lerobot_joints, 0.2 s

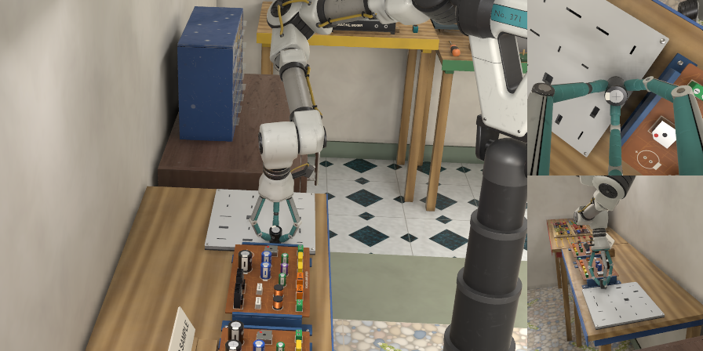R joints 30 73 -75 124 54 -82 11, 284 -413 29, -21 -21 -96, 67 68 -30, 22, tips 0 -16 198, 15 11 199, -15 9 199. Torso joints 523. Base. Camera 1445 790 1033, -61 -65 -45, -74 67 2
{"j1.pos": 29.6, "j2.pos": 73.0, "j3.pos": -74.7, "j4.pos": 123.7, "j5.pos": 53.6, "j6.pos": -82.3, "j7.pos": 11.4, "grip.pos": 13, "thumb_x.pos": 0.0, "thumb_y.pos": -16.4, "thumb_z.pos": 197.6, "index_x.pos": 15.1, "index_y.pos": 11.4, "index_z.pos": 199.1, "middle_x.pos": -14.7, "middle_y.pos": 8.8, "middle_z.pos": 199.0, "t1.pos": 522.7, "forward.pos": 0.0, "left.pos": 0.0, "turn_left.pos": 0.0}

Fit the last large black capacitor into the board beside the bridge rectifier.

{"j1.pos": 27.3, "j2.pos": 79.7, "j3.pos": -74.2, "j4.pos": 128.3, "j5.pos": 51.9, "j6.pos": -74.0, "j7.pos": 11.6, "grip.pos": 31, "thumb_x.pos": 0.0, "thumb_y.pos": 19.6, "thumb_z.pos": 180.6, "index_x.pos": -32.9, "index_y.pos": -21.6, "index_z.pos": 168.1, "middle_x.pos": 34.4, "middle_y.pos": -18.8, "middle_z.pos": 167.9, "t1.pos": 523.2, "forward.pos": 0.2, "left.pos": -0.1, "turn_left.pos": 0.0}
